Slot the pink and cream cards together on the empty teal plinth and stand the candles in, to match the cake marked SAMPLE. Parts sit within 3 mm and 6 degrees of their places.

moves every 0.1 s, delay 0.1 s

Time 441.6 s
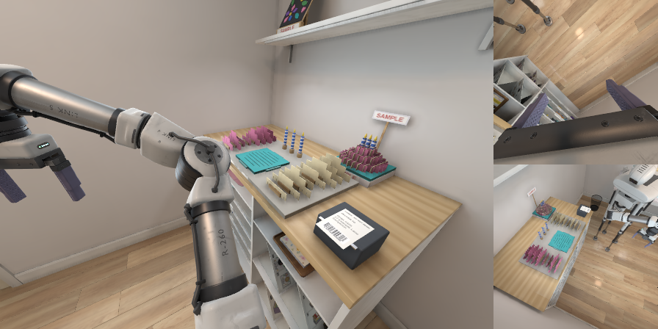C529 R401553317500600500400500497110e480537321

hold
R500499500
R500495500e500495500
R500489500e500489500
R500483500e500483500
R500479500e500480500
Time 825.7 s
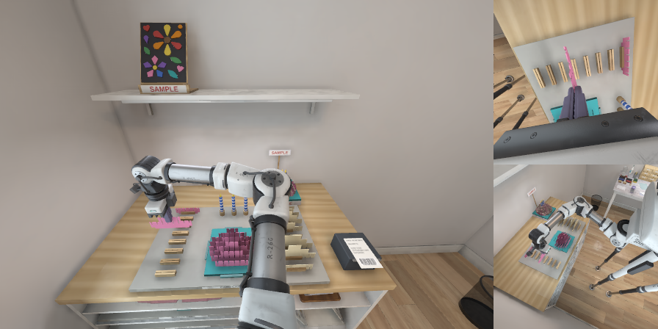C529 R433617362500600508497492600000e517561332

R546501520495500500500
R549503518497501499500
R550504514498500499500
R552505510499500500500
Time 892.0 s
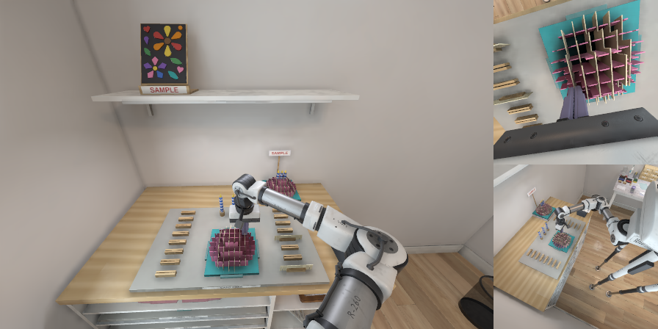C529 R501638362500600500400500498000e570582304

hold
hold
R500500500500500500512
hold
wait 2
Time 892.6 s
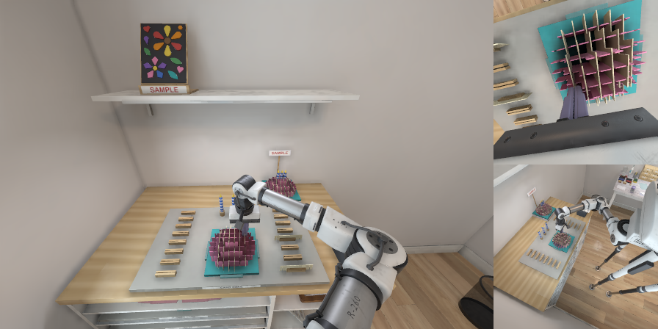C529 R501639362500600501400500498001e570583304

hold
hold
hold
hold
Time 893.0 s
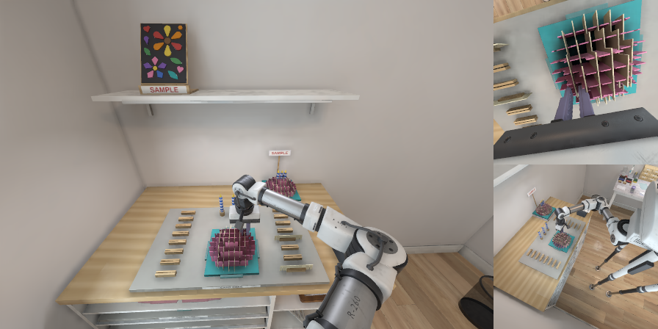C529 R501639362500600500400500498012e570583304

R500493500
R500486500
R500480500
R500479500
R503482499500501500500
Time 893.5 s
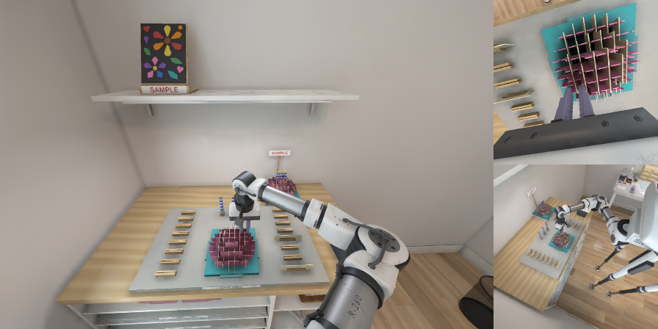C529 R501634362500600501400500498012e570580304

R508487496500504499500
R521491490500512500500
R532493485500521500500
R540495481500529500500
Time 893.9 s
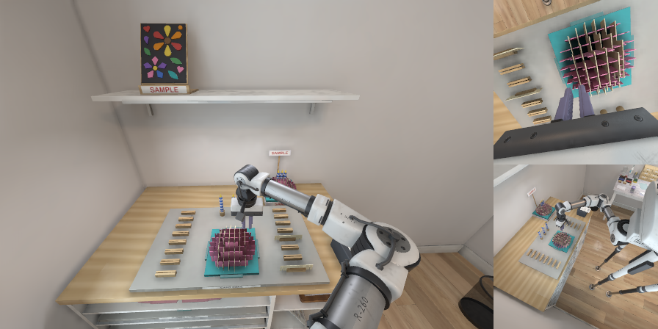C529 R505628360501600501400501505012e573577301

R541497481500534500500
R540498481499536500500
R538499482499537500500
R537500483500537500500
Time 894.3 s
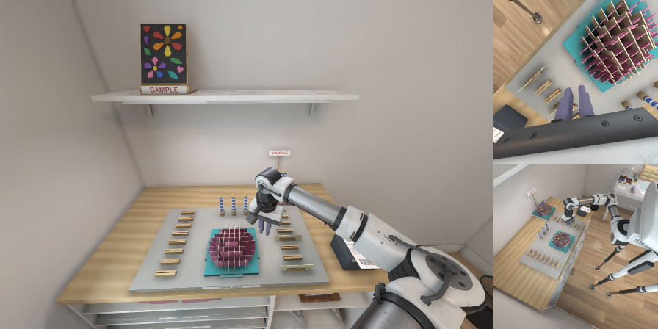C529 R522626352501600500413500549012e582575286

R537502483500537500500e514502464
R538504482500536500500e512504464
R539507481500536500500
R541513481500535500500
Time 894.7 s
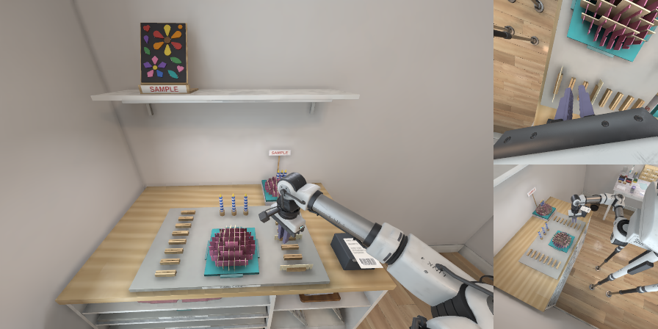C529 R537626345500600500450500587012e588575271

R541521481499531500500
R533529485499522500500
R523533490500514500500
R512529494
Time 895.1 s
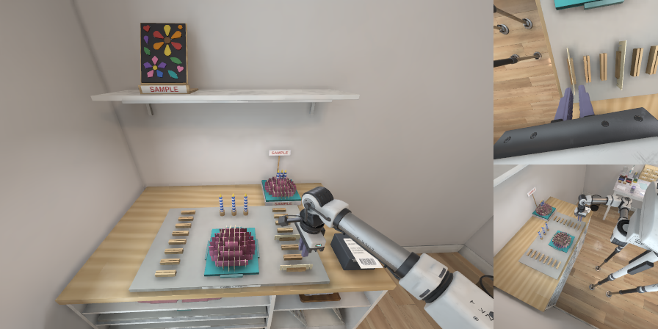C529 R553635337500600500491500600012e591579256

R505519497500502500500
R501509499
hold
hold
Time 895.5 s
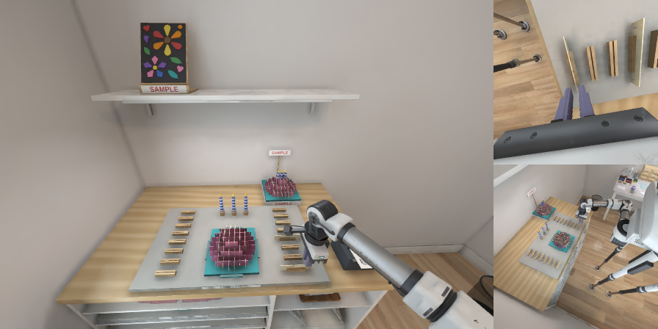C529 R557643336500600500497500600012e592583253

hold
R506506501
R511512501
R509514500
R503512500
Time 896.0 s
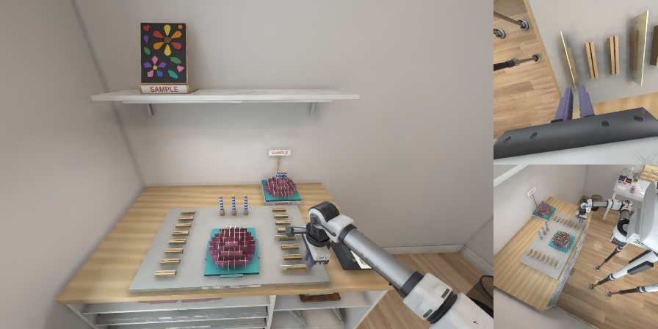C529 R559646336500600500497500600012e592584252

R500508500
hold
hold
hold
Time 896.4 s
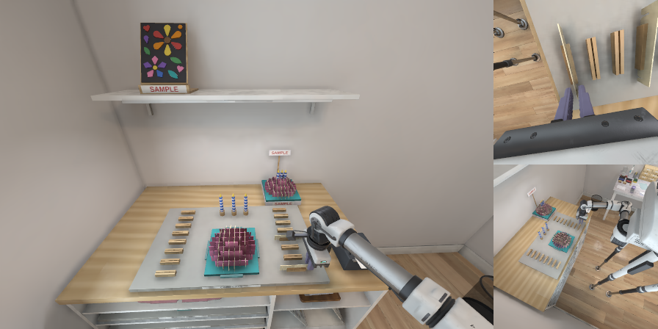C529 R560649336500600500497500600012e592586252

R500500500500500500488
hold
hold
hold
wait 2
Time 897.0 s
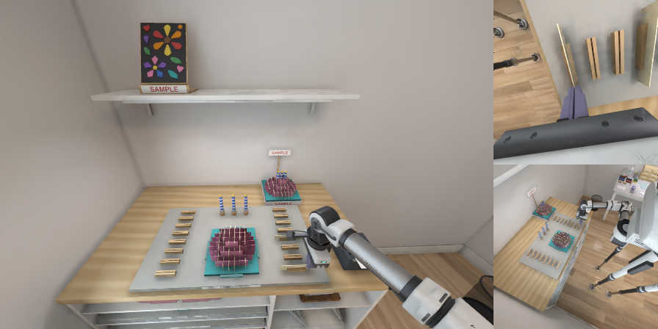C529 R560649336500600500497500600000e592586252

R500496500
R500491500
R499480501
R496467501500499500500e501486502
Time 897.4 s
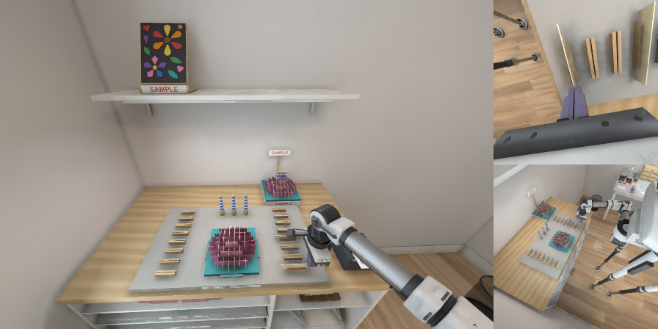C529 R560647336500600500497500600000e592585252

R488458504500496499500
R477456507500493499500
R466461511500488500500
R458469514500482500500
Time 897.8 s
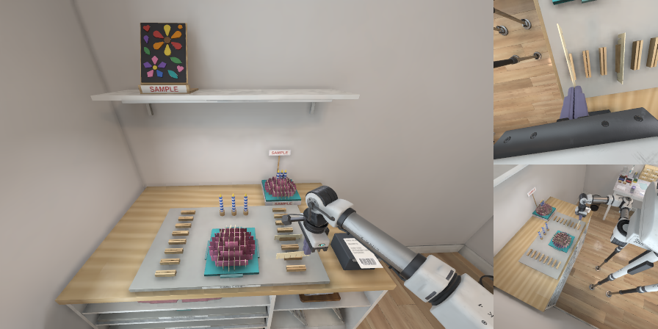C529 R553630338501600500490500600000e591577255

R452478516500477500500
R449484517500474500500
R448489518500471500500
R447494518500469501500
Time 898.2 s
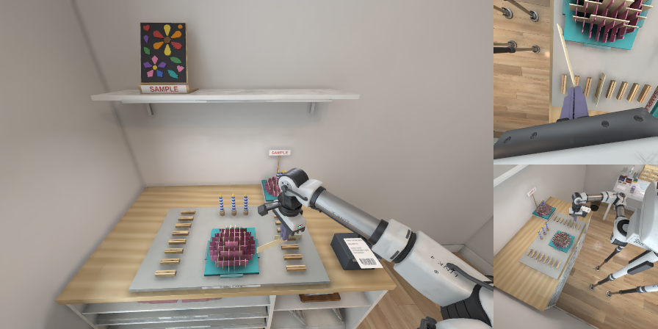C529 R533621345501600500457500590000e588571271

R446497518500467501500
R446499518500466500500
R447500519500467500500
R447501519500468500500
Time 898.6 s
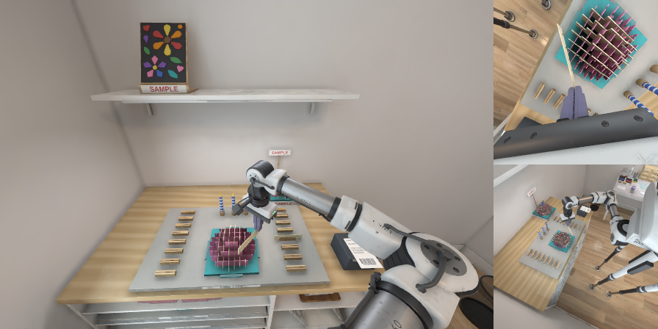C529 R510619353501600500420500561000e579570291

R447502518500469500500
R446502518500470500500
R447503518500473501500
R449505518500477501500
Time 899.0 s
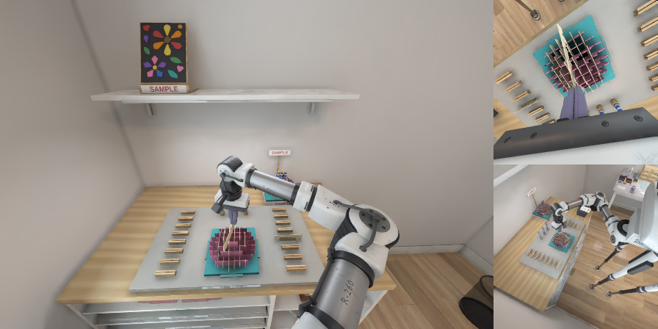C529 R488620361501600500402501520000e564571309

R457509515501483500500
R469515510501489500500
R482523506500495501500
R493532503500498501500e495521505
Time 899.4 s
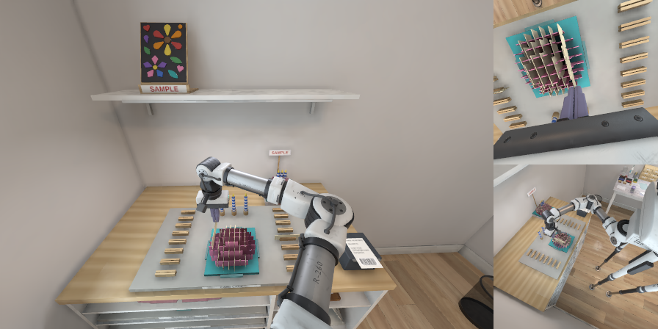C529 R472625366501600500400501498000e550572321

R499533501
R500526500
R500514500
R500505500
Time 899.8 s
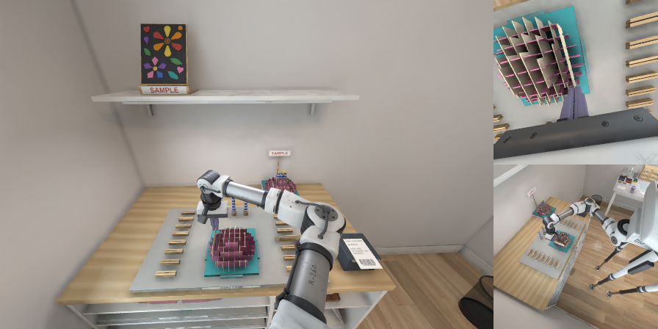C529 R471638367500600500400500497000e549581322

hold
hold
R500506499
R500511498
R500513499
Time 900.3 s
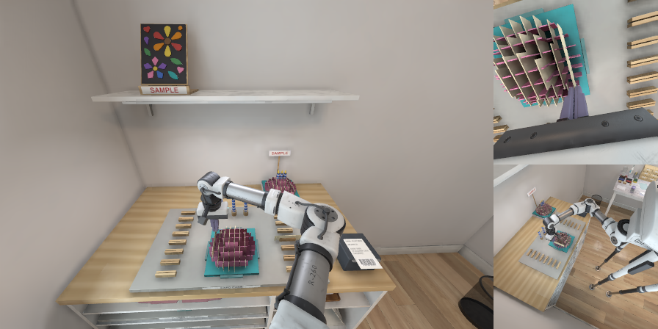C529 R471639367500600500400500497000e549582322

R500511500
R500510500
R500508500
R500505500
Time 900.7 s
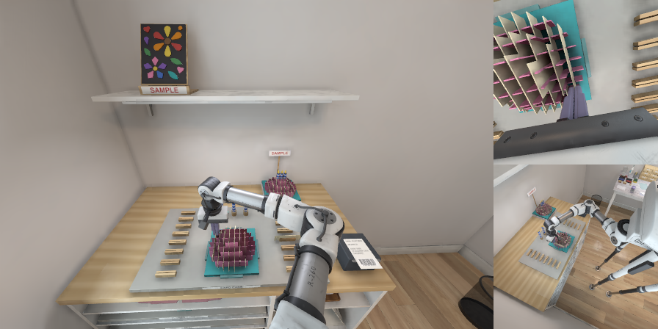C529 R471644366500600500400500497000e549584322

hold
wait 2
R500500500500500500512
hold
hold
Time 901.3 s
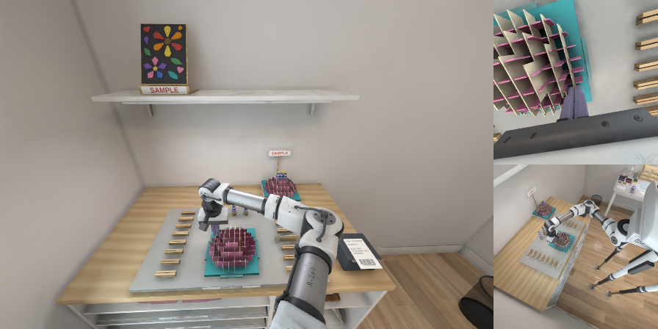C529 R471645366500600500400500498000e549584322

hold
hold
hold
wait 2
R500492500
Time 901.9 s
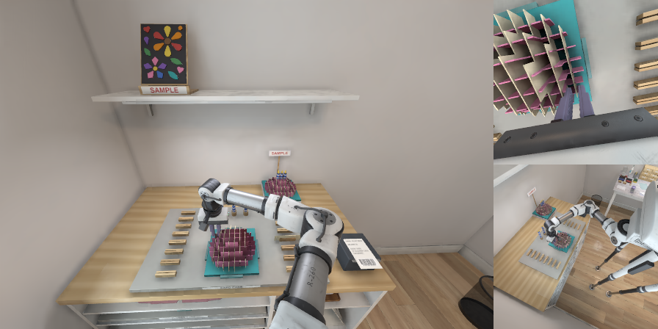C529 R471645366500600500400500498012e549584322

R500483500
R500476500
R500474500
R500475500
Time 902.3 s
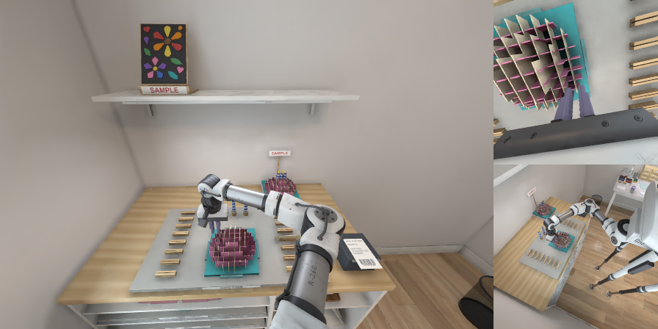C529 R471639366500600500400500498012e549581322

R500478500
R503483500
R508487500500502500500
R522489501500508500500
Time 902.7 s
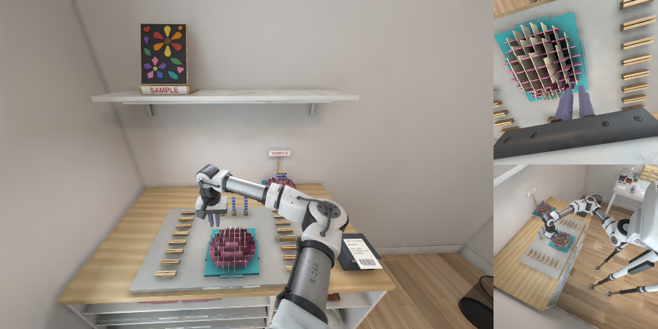C529 R471630366500600500400500497012e550577322

R537490501500514500500
R549493501500521500500
R554496501500527500500
R556497501500532500500e532501470
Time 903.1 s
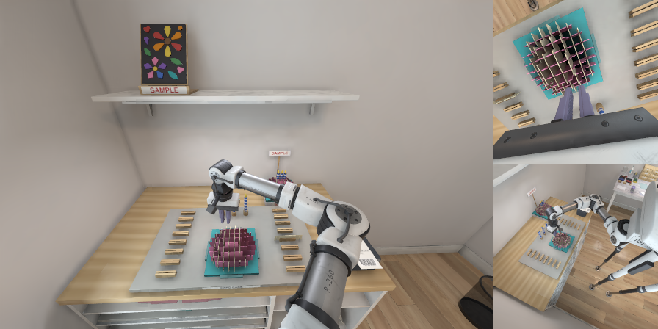C529 R485626367500600501401500516012e559574315

R557498501500534500500
R557499501499535500500
R556499502499536500500
R555501501500537499500
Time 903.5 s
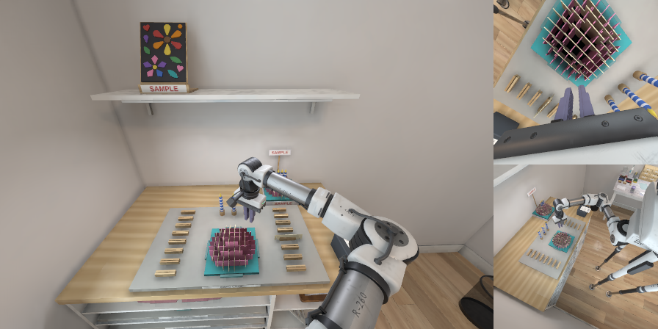C529 R509624367500600500420500560012e571573302

R556503501500536499500
R556507501500534499500
R556510501500532500500
R554516501500527500500
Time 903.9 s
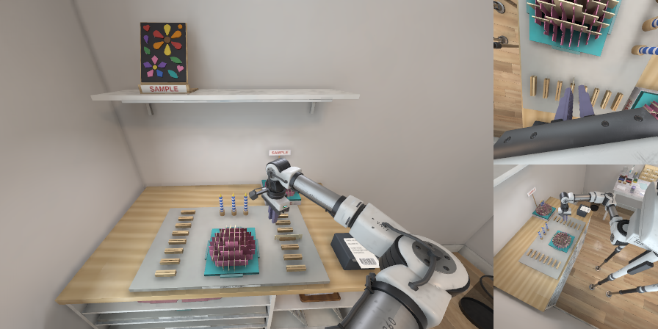C529 R532625367500600500460500592012e579573291

R550523502500522500500
R539531501500516499500
R527534501500510499500e505520492
R514528501500505500500
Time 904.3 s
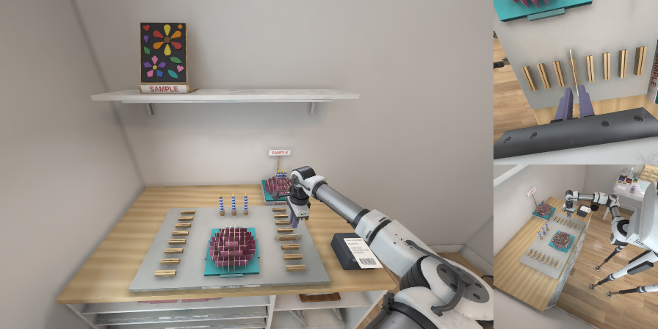C529 R552635367500600500493500600012e584577283

R506519500
R501509500
hold
hold
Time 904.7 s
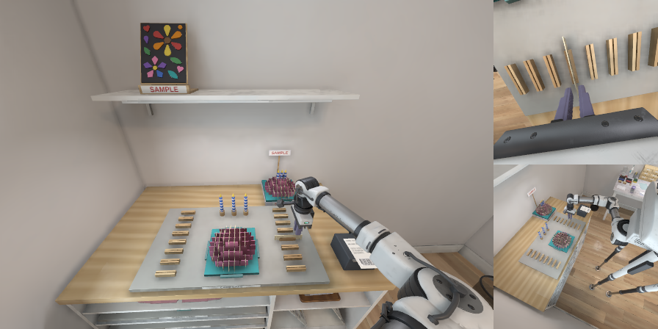C529 R556644367500600500498500600012e584583282

R500500500
R501501500
R506505500
R511510500
R509513500
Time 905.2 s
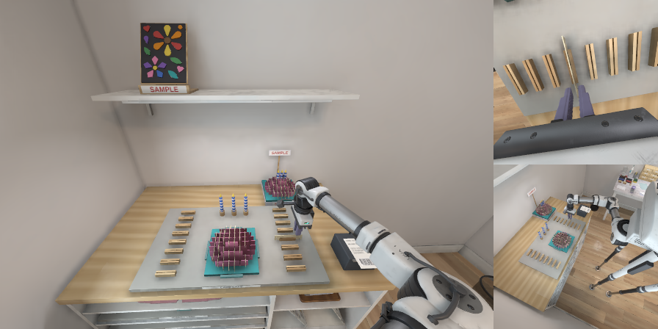C529 R557645367500600500497500600012e584583282

R504513500
R500509500
R500503500
hold
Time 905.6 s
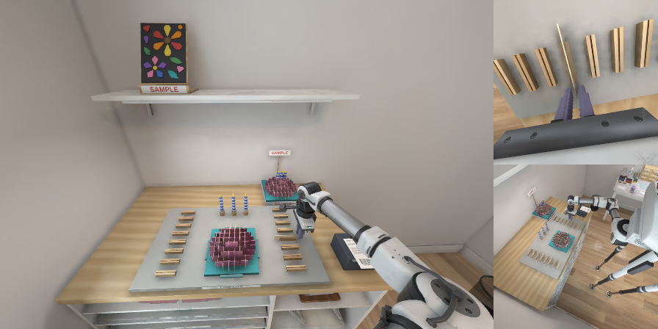C529 R560649367500600500497500600012e584586281

hold
hold
R500500500500500499488
hold
hold
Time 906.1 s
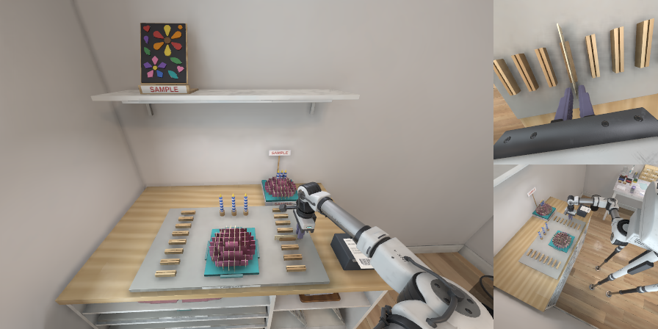C529 R560649367501600500497500600012e584586281

hold
R500499500
R500494500
R500486500
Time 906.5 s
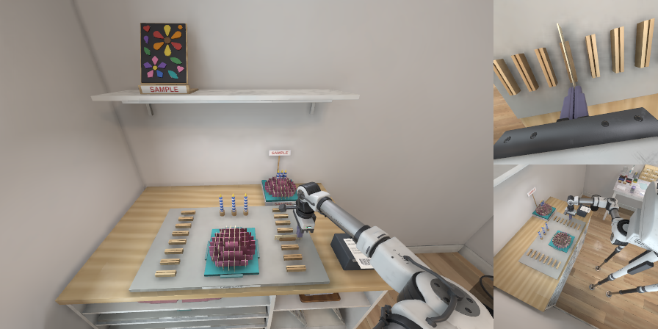C529 R560649367501600500497500600000e584585281

R498472500500499500500
R494460500500497500500
R485453500500491500500
R475454499500484500500
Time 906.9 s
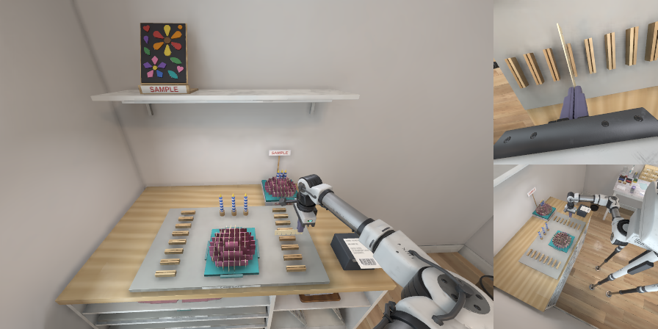C529 R559639367501600500496500600000e584580281

R465463499500475500500
R460475499500468501500
R460486500500464501500
R461493500500463500500
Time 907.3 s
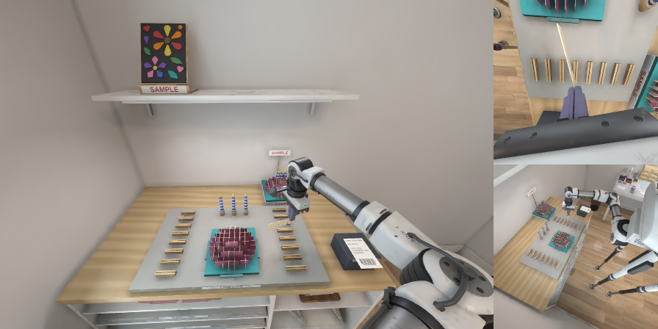C529 R546623367501600501463500593000e582572285

R463497500500463500500
R464499499500463500500
R464500499499463500500
R462501500499462500500
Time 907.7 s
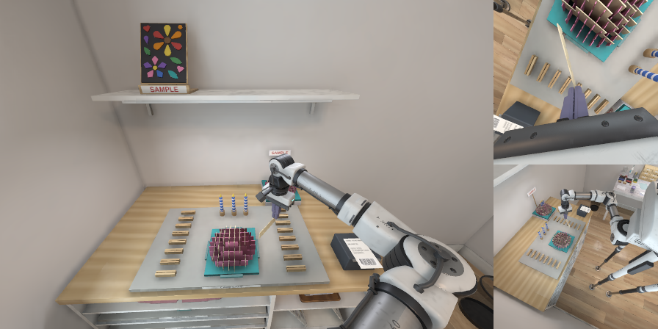C529 R530621367501600501421500561000e579572292

R459502500500463501500e486506521
R457505499500466501500e485507521
R464510499500474500500e486507519
R474515500500484500500e489510515
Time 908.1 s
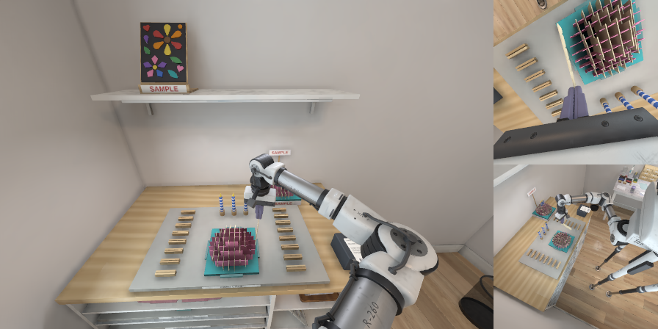C529 R513621367500600500401500513000e573573300

R487526500500493500500
R495535500
R500531500
R501520500500500500500
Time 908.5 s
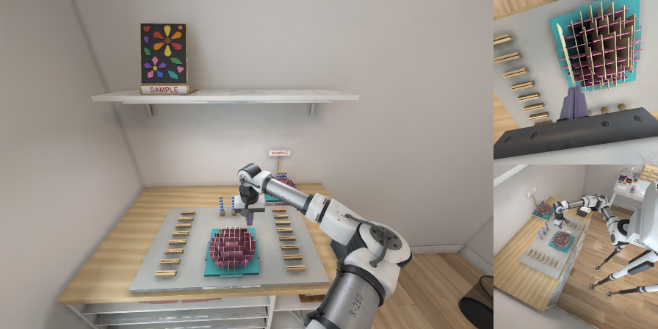C529 R506632367500600500400500498000e570579304

R501509500
R500503500
hold
hold
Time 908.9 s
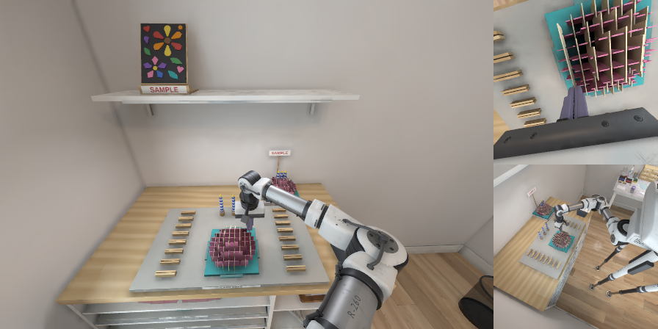C529 R506638367500600500400500498000e570582304

R500506501
R501513501
R501514501
R500511501
R500509500
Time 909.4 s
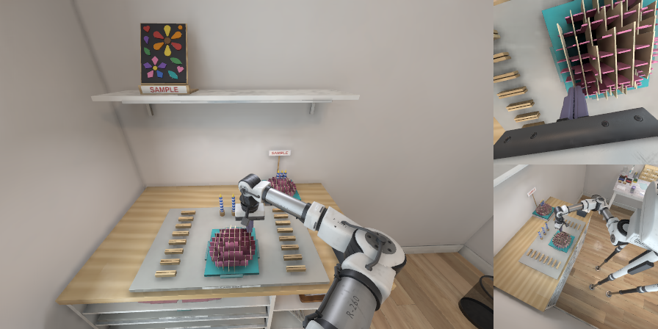C529 R506642368500600500400500498000e570584304

R500509499
hold
R500502500
hold
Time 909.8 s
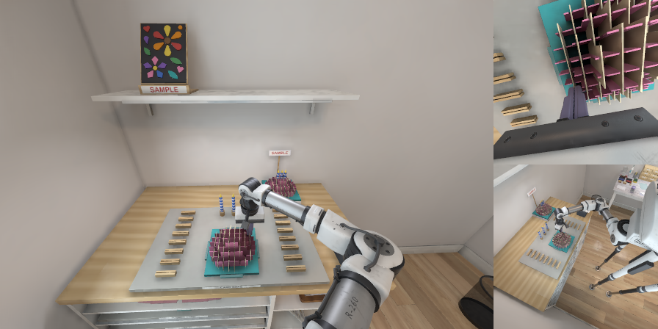C529 R506645367500600500400500498000e570585304

hold
hold
R500500500500500500512
hold
hold
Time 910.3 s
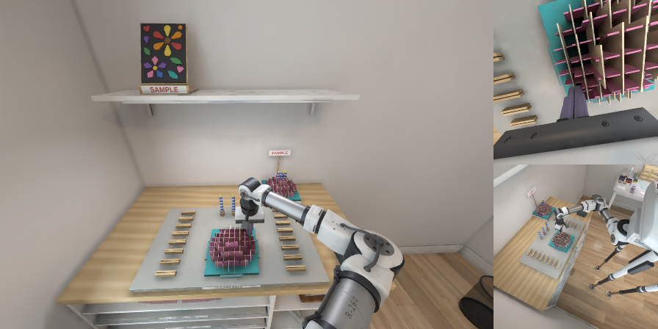C529 R506645368500600500400500498000e570585304

hold
hold
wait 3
R500494500
R500487500
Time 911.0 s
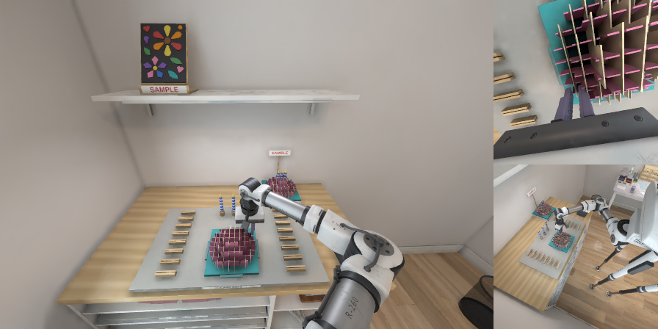C529 R506645368500600500400500498012e570585304

R500481500
R500479500
R500480500
R500484500
